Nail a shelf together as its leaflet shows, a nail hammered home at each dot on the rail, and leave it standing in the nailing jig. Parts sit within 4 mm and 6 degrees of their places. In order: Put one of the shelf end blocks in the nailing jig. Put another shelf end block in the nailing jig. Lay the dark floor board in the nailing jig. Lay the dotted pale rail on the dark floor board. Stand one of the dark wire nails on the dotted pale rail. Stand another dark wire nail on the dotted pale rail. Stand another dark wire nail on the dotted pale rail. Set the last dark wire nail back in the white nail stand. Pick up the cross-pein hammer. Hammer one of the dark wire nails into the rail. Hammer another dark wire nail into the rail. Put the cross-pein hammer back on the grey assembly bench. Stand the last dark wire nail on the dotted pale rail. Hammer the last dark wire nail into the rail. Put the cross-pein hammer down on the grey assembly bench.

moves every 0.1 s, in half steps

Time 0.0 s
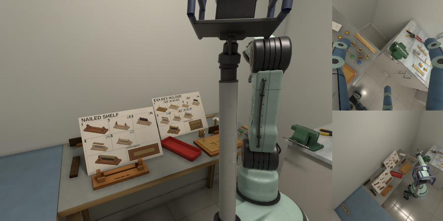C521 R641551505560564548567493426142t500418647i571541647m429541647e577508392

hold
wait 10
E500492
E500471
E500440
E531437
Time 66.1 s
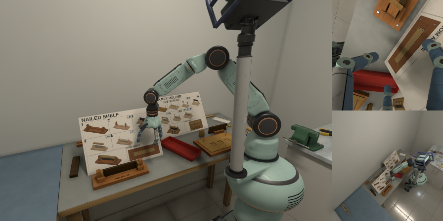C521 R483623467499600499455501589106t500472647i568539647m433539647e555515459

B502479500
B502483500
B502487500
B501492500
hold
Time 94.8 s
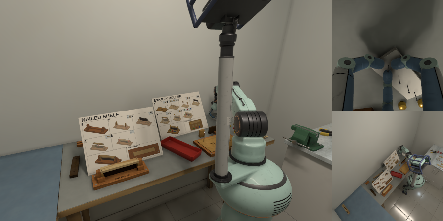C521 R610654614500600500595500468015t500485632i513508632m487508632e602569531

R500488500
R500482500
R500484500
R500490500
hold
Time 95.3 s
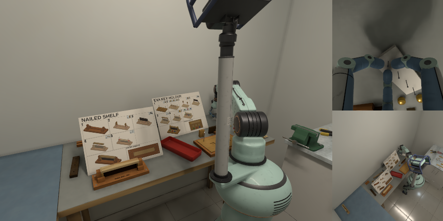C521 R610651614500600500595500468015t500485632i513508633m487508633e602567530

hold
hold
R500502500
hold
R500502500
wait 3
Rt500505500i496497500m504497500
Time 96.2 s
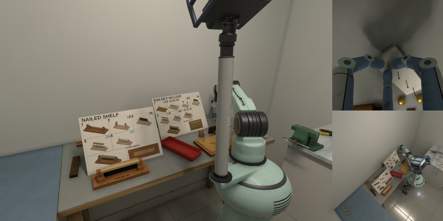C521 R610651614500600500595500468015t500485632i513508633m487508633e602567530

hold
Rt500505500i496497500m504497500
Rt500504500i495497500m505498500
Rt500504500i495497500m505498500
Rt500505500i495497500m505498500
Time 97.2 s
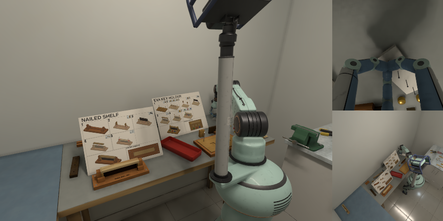C521 R610651614500600500595500468000t500494631i506502631m494503631e602567530

hold
Rt500510493i485493488m514492488
Ri485493487m515492487
Rt500511492i484492486
R500500500m516491486
R500492500t500511491i483492485m516491485
R500480500
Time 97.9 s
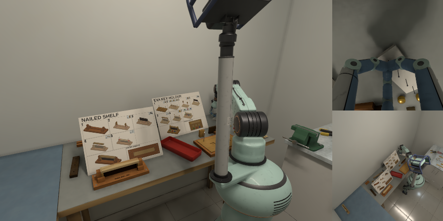C521 R610650614500600500595500468000t500494631i506502632m494503632e602566530

R500464500
R500460500
R502464501
R502474501
R500488500
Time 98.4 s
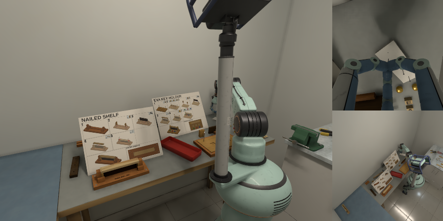C521 R611641614500600500595500468000t500494631i506502632m494503632e602562529

hold
hold
R495484472496498500500
R488466441489496500500
R481450416485494500500
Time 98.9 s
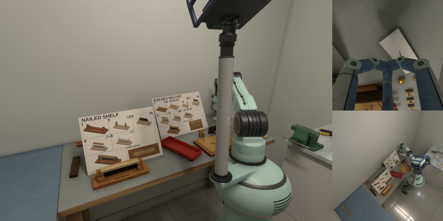C521 R609636605500600495595499470000t500494631i506502632m494503632e601553526

R480446403482492501500
R479442396481492503500
R475442394481492503500
R470446396480490500500
R462448393480486500500
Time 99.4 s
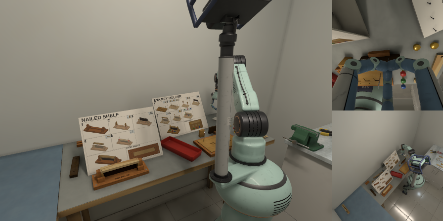C521 R601621577500598479598496479000t500494631i506502632m494503632e597528512

R455452395481484503500
R450456397483482504500
R445462399484478502500
R440466401484476502500
R433468400486472503500
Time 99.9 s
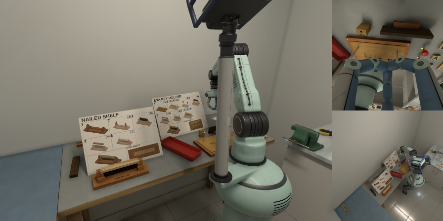C521 R587611549503594467600496499000t500494631i506502632m494503632e590512495

R430470399488470504500
R429474401488468504500
R427476404488466504500
R423478405488462504500
R420480406490460504500
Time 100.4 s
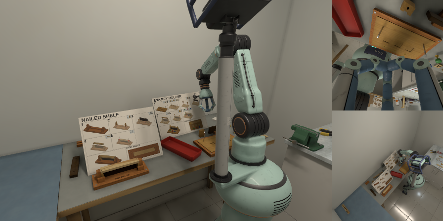C521 R567604522513591461595500532000t500494631i506502632m494503632e583502478

R418482407491456505500
R419484410491454505500
R414484410491452505500
R412486409491450505500
R413490414493450506500
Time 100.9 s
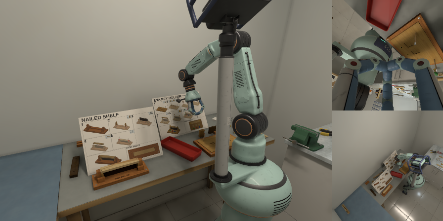C521 R544600498527589464571507570000t500494631i506502632m494503632e577499465

R411492413493450506500
R408492414493452506500
R406494415493450506500
R405496417494452508500
R402498418494454508500
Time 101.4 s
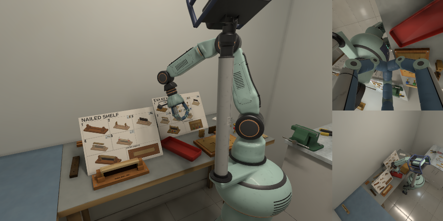C521 R520598475537590475532513594000t500494631i506502632m494503632e567500459

R403502420494456508500
R399504421496458509500
R398506423496462509500
R399508425495466511500
R398510429497468512500
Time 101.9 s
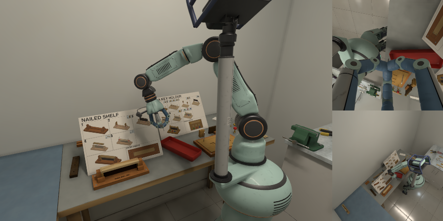C521 R493600455537592486495517599000t500494631i506502632m494503632e550506453

R396512433497470512500
R393516434496474514500
R393520440498478514500
R391526445498480516500
R388532451497482518500
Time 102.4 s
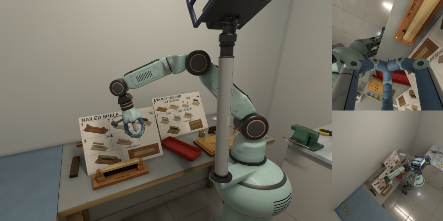C521 R464605439528596492471516594000t500494631i506502632m494503632e531519445

R389538460499484519500
R388542468499488519500
R385546474498490521500
R386550478499492523500
R391552480500492522500
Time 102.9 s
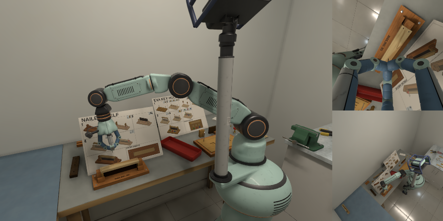C521 R434617431512599494459511591000t500494631i506502632m494503632e514541439

R401554482500494520500
R435552490498496514500
R469546496499498508500
R489526500
R496508500
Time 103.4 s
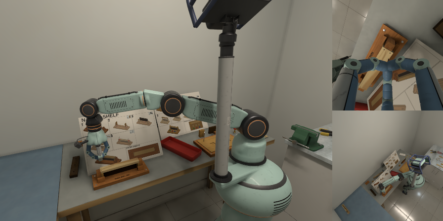C521 R422627429505600493456508589000t500494631i506502632m494503632e506561437

hold
hold
R500500500504500500500
R500510500507500499500
R498558499
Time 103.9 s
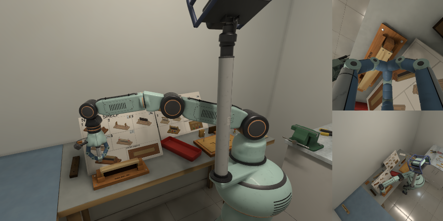C521 R421629429505600496456505590000t500494631i506502632m494503632e505563436

R497598501503500499500
R499566502
R502532501t500509494i486493489m513493490
R498522499t500507497i488495493m510495494
R498516499t500504499i492497496m507497497
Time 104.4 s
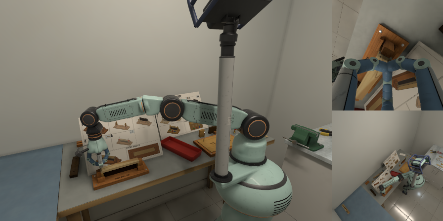C521 R421636430505600497456505590000t500494630i506502630m495503630e504566435

Rt500502501i495499499m503498500
Ri496499499m503499500
hold
hold
R500512500t500501500i498499499m502499500
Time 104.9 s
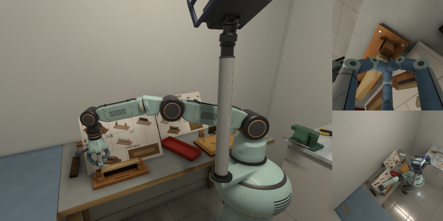C521 R421636430505600497456505590000t500493630i506502631m494503630e504566435

R500508500t500499500i500499500m501500500
Rt500498500i502501500m498501500
Rt500496500i504502500m496502500
Rt500495501i506504501m494503502
Rt500495502i505505501m492504504
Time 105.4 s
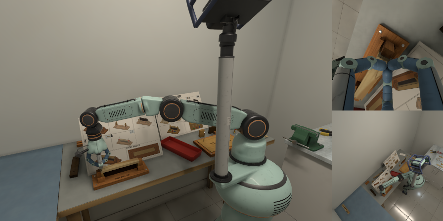C521 R421637430505600497456505590005t500488631i510504631m493504627e504566435

Ri504504501m491505506
Rt500498501i502502501m492505506
R500498500t500498501i501501501m498501502
Rm501500500
hold
hold
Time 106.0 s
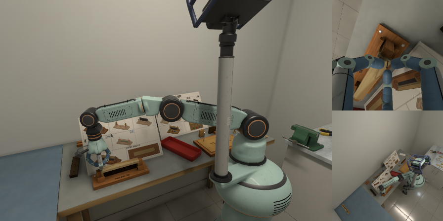C521 R421637430505600497456505590015t500485633i513507632m486508633e504566435

R500484500
R501466503
R511446509500504500500
R524434521500508500500
R547430543500516500500
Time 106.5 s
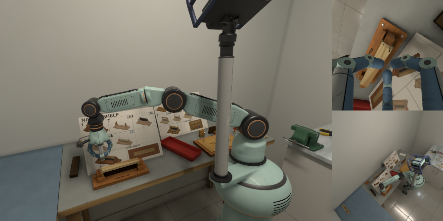C521 R425625433505600497460505592015t500485633i513507632m486508633e507556437

R569432564500524500500
R580434573500528500500
R583438576500528500500
R583446576501528498500
R585452577501530498500
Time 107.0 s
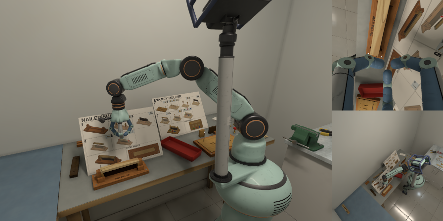C521 R447608453503600496485504599015t500485633i513507632m486508633e526524448

R588458580501530498500
R590466581501530498500
R591472584501532498500
R591478584503532499500
R593480584503532499500
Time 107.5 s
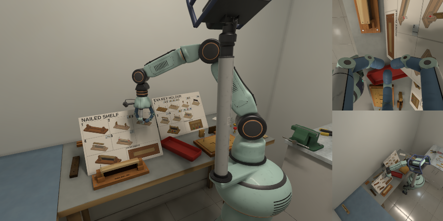C521 R472600476501600496515504599015t500485633i513507632m486508633e548508457

R591482584501530498500
R593486584501532498500
R592490586501532498500
R589492583501532498500
R592492586501532498500
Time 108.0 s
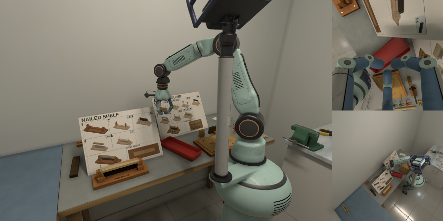C521 R497596499500600496544504590015t500485633i513507632m486508633e566501461

R590494585503530499500
R592498586503532499500
R591500584502532496500
R591502584502532496500
R592504586503532499500
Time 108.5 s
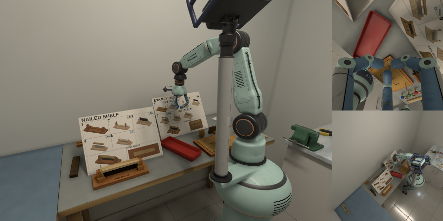C521 R523596522499600496569503572015t500485633i513507632m486508633e576498464

R591506588503532499500
R591508588503532499500
R591512588501532498500
R594514587502532496500
R592516586503532497500
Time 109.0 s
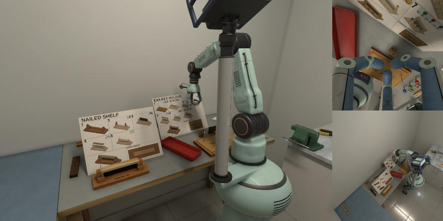C521 R549598545499600498588502548015t500485633i513507632m486508633e580500472

R592518586503532499500
R590520585501530498500
R590524585501530498500
R589528587503532499500
R588530585503532497500
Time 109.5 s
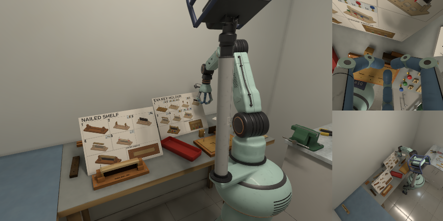C521 R574605568498600499598502519015t500485633i513507632m486508633e585507488

R588532585502530496500
R586538584501530498500
R586546584503530499500
R583552580503528499500
R582560578501528498500
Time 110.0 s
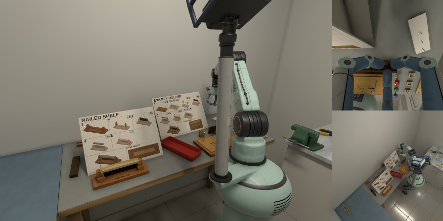C521 R598616590499600499600501491015t500485633i513507632m486508633e594522507

R579566576501528498500
R574570572503526499500
R571574569503524499500
R561574560503522499500
R538568540503514499500
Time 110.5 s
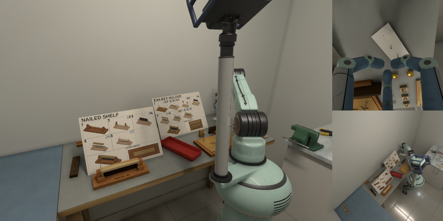C521 R617635607499600499595501468015t500485633i513507632m486508633e604547523

R513552516
R500526504501500498500
R497508501501500498500
hold
hold
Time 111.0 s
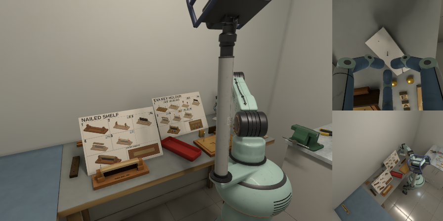C521 R618640608500600500595500468015t500485633i513507632m486508633e605553526

R498522499
R498542499
R498546499
R500538500
R499532497
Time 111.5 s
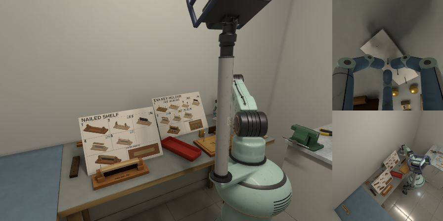C521 R617649608500600500595500468015t500485633i513507632m486508633e605557527

R499526497
R500522500
R500516500
R500514500
R500512500
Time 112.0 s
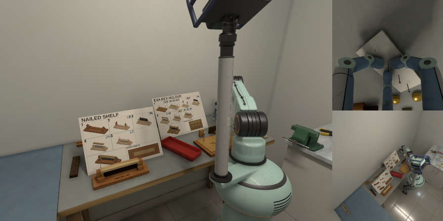C521 R617654608500600500595500468015t500485632i513507632m486508632e605559528

hold
hold
R500498500
R500490500
R499484502
R500482500
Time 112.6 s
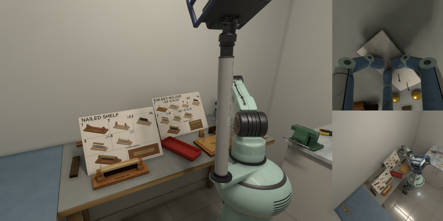C521 R617653608500600500595500468015t500485633i513507632m486508633e605558528

hold
hold
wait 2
R500498500
hold
hold
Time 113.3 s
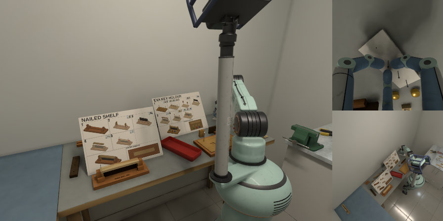C521 R617651608500600500595500468015t500485633i513507632m486508633e605558527

hold
Rt500505500i496498500m504498500
hold
Rt500505500i496498500m504497500
Rt500505500i496497500m504497500
Rt500505500i496497500m505497500
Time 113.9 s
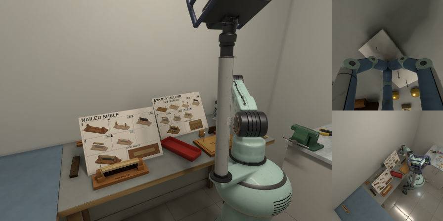C521 R617651608500600500595500468002t500492633i508504633m491505633e605558527

Rt500505500i496497500m505498500
Rt500500499i499500499m501500499
R500500500t500505496i492496493m507496493
Rt500509492i486493487m514492487
Rt500510492i486492487m514492487
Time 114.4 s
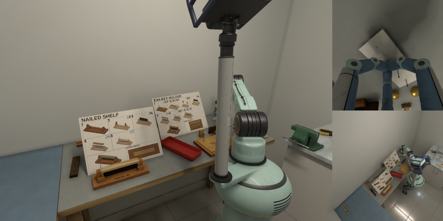C521 R617651608500600500595500468000t500495631i506503631m494503632e605557527

Rt500507495i489495491m511494491
R499498502
R499490502t500507495i488494491m511494491
R500476500t500508495m512494491
R500464500t500508494i488493490m512493490
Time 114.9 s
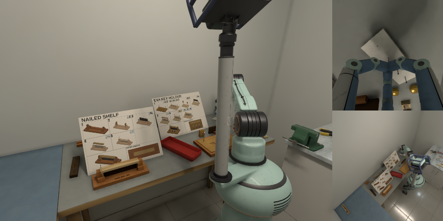C521 R617647608500600500595500468000t500495631i506503632m494504632e605556527

R500462500t500506496i490495493m510494492
R500464500t500504498i493496495m506496495
R502474501t500501499i496497497m503498497
R500488500t500502499m503497497
hold
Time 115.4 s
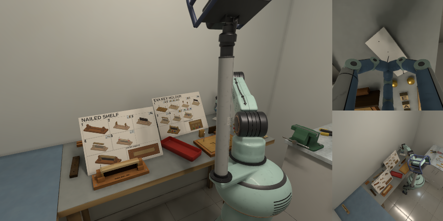C521 R617641608500600500595500468000t500494632i506504632m494504633e605552526

R500500500t500504498i495496496m505496496
Ri494496496m506496495
Rt500505497i493496495
Ri492495494m507495494
Rt500506497m508495494
R507500494t500505497i493495494m507495494
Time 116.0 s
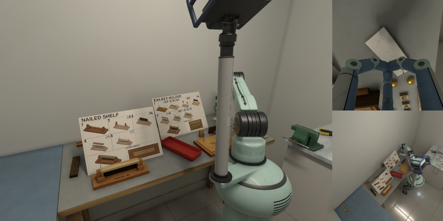C521 R617641608500600500595500468000t500494632i506504632m494504633e605553526

R520498484t500500499i498498497m502498497
R530496476t500493500i504502499m496502499
R533496473t500490501i507505500m493504500
R526498479t500493502i506504501
Rt500497501
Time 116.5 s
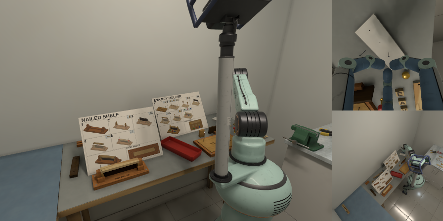C521 R624640602500600500595500468012t500485633i512507632m488507632e608546523

R503500497
R500500500
hold
R500510500
R500528500
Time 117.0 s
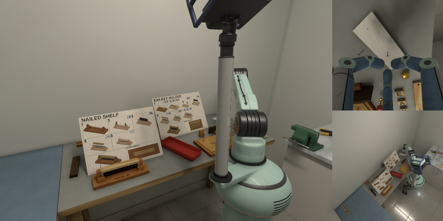C521 R624642602500600500595500468015t500485633i513508633m487508633e608547523

R500542500
R500542500
R501534498
R501528498
R500524500
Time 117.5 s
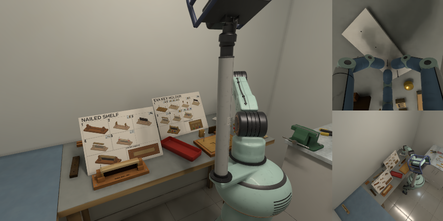C521 R625651602500600500595500468015t500485633i513508633m487508633e608551525

R500520500
R500516500
R500514500
R500510500
hold
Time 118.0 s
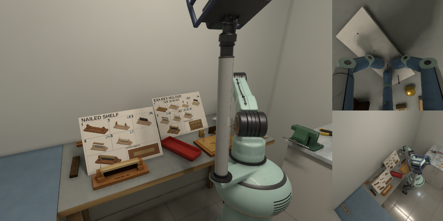C521 R624654602500600500595500468014t500485633i513508632m487508632e609553526

hold
hold
Rt500499500
R500500500
R500494500
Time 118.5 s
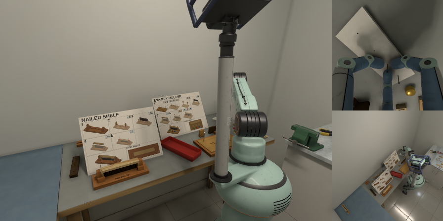C521 R624654602500600500595500468015t500484632i513508632m487508632e609553526

R500488500
R500484500
R500486500
hold
R500498500
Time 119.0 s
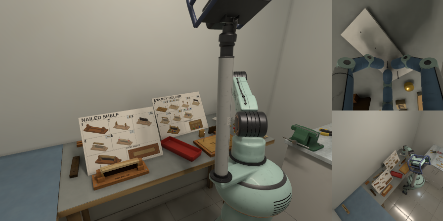C521 R624651602500600500595500468015t500484632i513508633m487508633e608552525

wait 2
Rt500505500i496497500m504497500
hold
Rt500505500i496497500m504497500
Rt500505500i495497500m505498500
Rt500504500i495497500m505498500
